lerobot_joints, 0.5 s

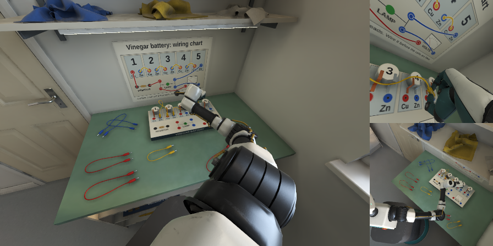R joints 8 55 89 6 -80 63, 416 -660 976, -3 -26 -96, 44 -87 22, 2, tips 18 34 106, 18 58 107, 7 45 64, -10 43 56, -22 42 52. Torso joints 380. Base. Head -50 45. Camera 51 -69 1484, 44 -54 -72, -77 -64 1
{"j1.pos": 7.5, "j2.pos": 54.6, "j3.pos": 89.4, "j4.pos": 6.3, "j5.pos": -80.1, "j6.pos": 62.7, "grip.pos": 3, "thumb_x.pos": 17.7, "thumb_y.pos": 33.9, "thumb_z.pos": 106.1, "index_x.pos": 18.4, "index_y.pos": 57.8, "index_z.pos": 107.5, "middle_x.pos": 6.7, "middle_y.pos": 44.8, "middle_z.pos": 63.8, "ring_x.pos": -10.2, "ring_y.pos": 42.7, "ring_z.pos": 56.5, "little_x.pos": -22.0, "little_y.pos": 41.6, "little_z.pos": 51.5, "t1.pos": 380.1, "forward.pos": 0.0, "left.pos": 0.0, "turn_left.pos": 0.0, "pan.pos": -50.5, "tilt.pos": 45.0}

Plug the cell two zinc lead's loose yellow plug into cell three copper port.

{"j1.pos": 7.8, "j2.pos": 46.9, "j3.pos": 93.7, "j4.pos": 1.3, "j5.pos": -73.7, "j6.pos": 101.7, "grip.pos": 0, "thumb_x.pos": 17.8, "thumb_y.pos": 36.9, "thumb_z.pos": 104.2, "index_x.pos": 18.9, "index_y.pos": 54.7, "index_z.pos": 105.7, "middle_x.pos": 6.8, "middle_y.pos": 44.8, "middle_z.pos": 63.9, "ring_x.pos": -10.2, "ring_y.pos": 42.7, "ring_z.pos": 57.5, "little_x.pos": -21.4, "little_y.pos": 41.2, "little_z.pos": 50.9, "t1.pos": 380.1, "forward.pos": 0.0, "left.pos": 0.0, "turn_left.pos": 0.0, "pan.pos": -50.5, "tilt.pos": 45.0}
